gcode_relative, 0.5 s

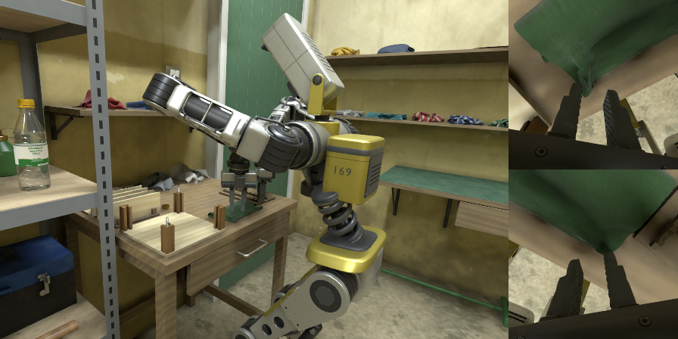R 264 -48 851, 0 0 -100, 72 -70 -1, 24. L 264 88 850, 0 0 -100, -70 -71 0, 24. Base. Camera -298 791 1182, 57 -79 -22, -80 -59 6

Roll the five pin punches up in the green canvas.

T1 G91 G1 X3.4 Y-1.2 Z1.1 A0.0 B0.0 C1.0 S57.4
T2 G91 G1 X3.2 Y1.1 Z0.8 A-0.2 B-0.2 C-1.4 S57.7
